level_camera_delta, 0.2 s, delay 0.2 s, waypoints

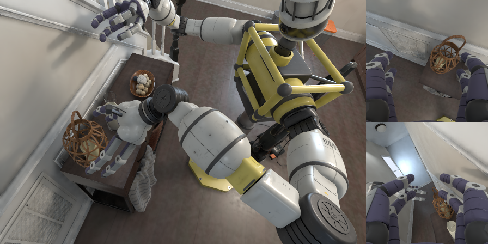R -233 522 763, -41 -1 -91, -82 44 36, 75, tips 29 -50 235, 29 51 234, -29 51 235, -29 -51 234. L -213 711 359, -71 69 -10, -13 0 99, 202, tips 29 117 234, 29 -117 235, -29 -117 235, -29 117 235. Camera 1106, 11 83 55, 99 -13 0

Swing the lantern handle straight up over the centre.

R500501499500500500499t500500500i500500500m500500500r500500500 L544490506500500498500i500499500m500500500r500500501
